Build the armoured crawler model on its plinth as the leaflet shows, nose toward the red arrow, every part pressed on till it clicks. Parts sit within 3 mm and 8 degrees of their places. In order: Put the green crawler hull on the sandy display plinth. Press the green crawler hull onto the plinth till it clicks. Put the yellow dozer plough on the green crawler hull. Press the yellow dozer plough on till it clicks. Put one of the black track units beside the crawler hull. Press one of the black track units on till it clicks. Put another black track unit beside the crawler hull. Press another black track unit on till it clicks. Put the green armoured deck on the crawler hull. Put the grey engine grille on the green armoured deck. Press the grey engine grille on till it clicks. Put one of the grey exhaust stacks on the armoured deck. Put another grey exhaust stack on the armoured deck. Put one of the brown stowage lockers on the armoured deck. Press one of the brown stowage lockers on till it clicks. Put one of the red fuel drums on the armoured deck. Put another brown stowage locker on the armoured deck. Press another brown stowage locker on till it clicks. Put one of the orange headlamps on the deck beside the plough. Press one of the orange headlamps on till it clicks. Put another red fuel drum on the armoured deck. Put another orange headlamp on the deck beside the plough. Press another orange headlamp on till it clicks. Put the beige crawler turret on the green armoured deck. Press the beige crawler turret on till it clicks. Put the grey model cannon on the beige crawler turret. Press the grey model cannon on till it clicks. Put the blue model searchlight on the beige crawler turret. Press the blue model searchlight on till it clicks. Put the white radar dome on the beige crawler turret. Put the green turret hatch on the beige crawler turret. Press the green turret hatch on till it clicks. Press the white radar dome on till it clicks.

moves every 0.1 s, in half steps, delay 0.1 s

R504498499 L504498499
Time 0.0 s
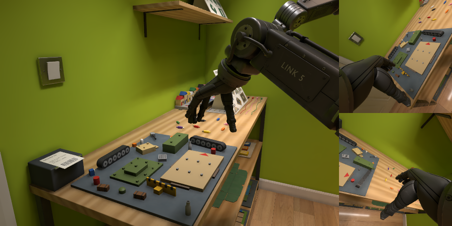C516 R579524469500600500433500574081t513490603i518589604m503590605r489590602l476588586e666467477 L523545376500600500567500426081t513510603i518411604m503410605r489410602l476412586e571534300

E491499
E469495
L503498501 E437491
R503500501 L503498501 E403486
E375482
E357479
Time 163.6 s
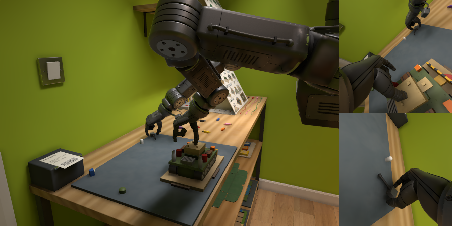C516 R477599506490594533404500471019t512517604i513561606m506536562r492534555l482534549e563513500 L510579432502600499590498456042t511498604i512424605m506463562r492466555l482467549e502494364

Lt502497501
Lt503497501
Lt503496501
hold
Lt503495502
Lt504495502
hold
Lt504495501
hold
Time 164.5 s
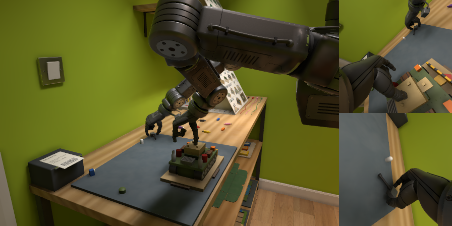C516 R477599506490594533404500471019t512517604i513561606m506536562r492534555l482534549e563513500 L510579432503600499590497456042t511498604i512424605m506463562r492466555l482467550e502494364

Lt505494501
hold
Rt501506500i500494500l501499501 L503514495
R500500500 L503498495
Ri500494500 L503490497t505494500
R502498499t500504500i500494500 Lt504494500
Rt500504500i501494500
Ri501493500 L504492499t498502500
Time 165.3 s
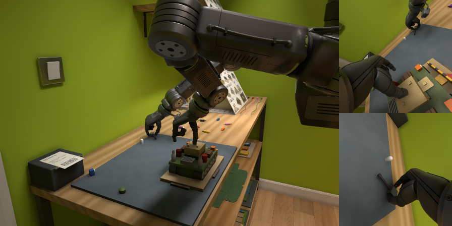C516 R477600507490594533404500471010t513523604i513555606m506536562r492534555l482533550e563513500 L510578432501600499590499456037t516493605i512424605m506463562r492466555l482467550e502494364

Rt500503499i501494498 L501490497t496505500e503490501
Rt500510497i501489496m500500498r500500498l500500498 L499484498
Rt501517494i502484493m500500497 L480480496499504503500
Rt502518494r500500498 L452476494495508504500
R510494491500494500500t502518494i503484494m500500497r500500498l501500498 L417478488489514505500e502494453
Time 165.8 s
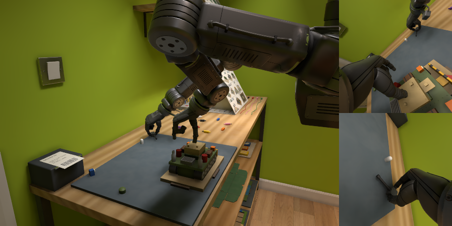C516 R477599507490594533404500471008t513523604i513551605m506537560r492534554l482533549e563513500 L509576432500600500590500456040t513497605i512424605m506463562r492466555l482467550e503492363

R517484480500482500500t502517495r500500498e517496522 L384484484486520509500e497522436
R533466458500460500500m500500497r500500498l501500498e541492550 L360492481484524509500e494538435
R552444433500436500500r500500498l500500498e571504578 L347498479483526512500e494546447
R567422412500412500500e588512588 L342500478483526514500e497530470
R577406398498396501500m500500498r500500498l500500498 L342500478483526514500e497530482
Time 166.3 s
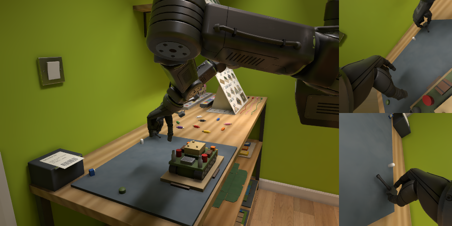C516 R480596501485594531411501455007t513524604i514551605m506537556r492534551l483533546e568511507 L486573429495599491583499444040t513497605i513424605m506463562r492466555l482467550e503495352

R582404393498388501500 L344506478484526516500e494534495
R582416388496384501500 L342516476486526515500
R582438388498382501500m500501498r500501498l500501499 L344536476486526517500
R580462389496382501500 L346554477486526517500e489564539
R579480389498384501500e485536486 L366560481488524516500
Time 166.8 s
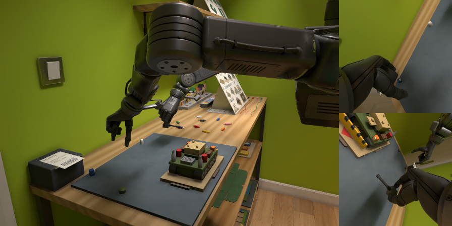C516 R495579480469594514464501407007t513524604i514551605m506537554r492534549l482533544e582515519 L454575425484597482572499430040t513497605i513424605m506463562r492466555l482467550e501501351

R579492389497384499500e466528473 L398552484492518513500
R579496389497384499500e453520462 L436536489495512510500
R580498389497384499500t503517495r499501499l500501499e441508453 L468520493
R579498389497386499500e434504443 L489508497
R575498393499390498500e424486432
